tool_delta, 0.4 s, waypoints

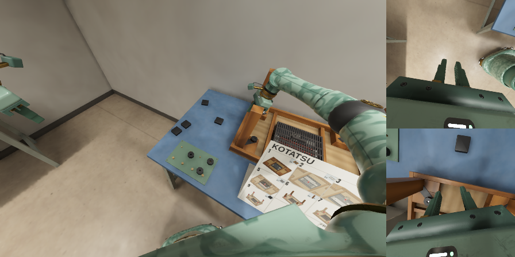R 311 484 514, -27 96 2, 11 1 99, 45. L -493 283 285, -10 98 19, 87 18 -46, 21. Base. Head -15 50. Camera 641, 0 77 64, 100 0 0

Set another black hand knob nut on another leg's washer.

R640469517502499487500 L499500500500500500500 B500500500
